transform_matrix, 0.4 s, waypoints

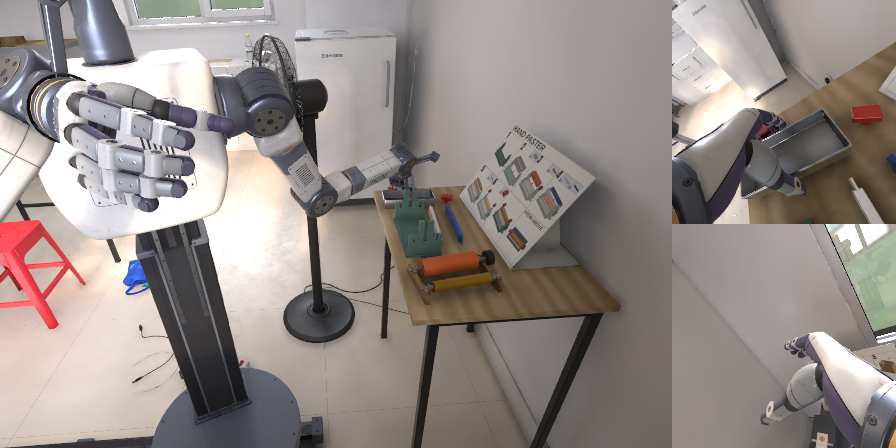R 473 84 581, 42 88 -22, 91 -38 19, 96, tips 15 -12 123, 21 106 124, 4 106 125, -13 107 122, -28 104 102. L -223 759 31, 5 17 -98, 92 -39 -2, 92, tips 15 7 124, 24 -100 125, 6 -100 125, -10 -40 66, -21 -39 59. Camera 798 62 685, -78 32 -53, 40 92 -3
right matrix: -0.081 0.905 0.417 0.473 0.273 -0.382 0.883 0.084 0.958 0.186 -0.216 0.581; gripper: 0.096; thumb: 0.015 -0.012 0.123; index: 0.021 0.106 0.124; middle: 0.004 0.106 0.125; ring: -0.013 0.107 0.122; little: -0.028 0.104 0.102
left matrix: 0.385 0.922 0.047 -0.223 0.906 -0.387 0.173 0.759 0.177 -0.024 -0.984 0.031; gripper: 0.092; thumb: 0.015 0.007 0.124; index: 0.024 -0.100 0.125; middle: 0.006 -0.100 0.125; ring: -0.010 -0.040 0.066; little: -0.021 -0.039 0.059

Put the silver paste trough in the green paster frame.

right matrix: -0.082 0.906 0.416 0.473 0.273 -0.381 0.883 0.084 0.958 0.186 -0.216 0.581
left matrix: 0.384 0.922 0.047 -0.223 0.906 -0.386 0.172 0.759 0.177 -0.024 -0.984 0.031; gripper: 0.078; thumb: 0.015 -0.002 0.124; index: 0.024 -0.093 0.125; middle: 0.006 -0.093 0.125
